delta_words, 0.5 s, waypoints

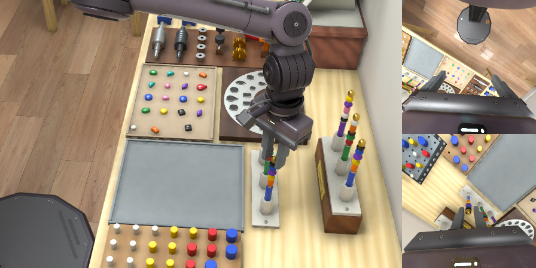R 153 754 728, -1 100 0, -69 0 73, 22. L -277 509 1105, 0 100 0, -42 0 91, 110. Base. Camera 922, 1 69 72, 100 -2 0

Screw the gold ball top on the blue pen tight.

R right 1 up 1 near 1 ccw 62 L right 0 B500500500
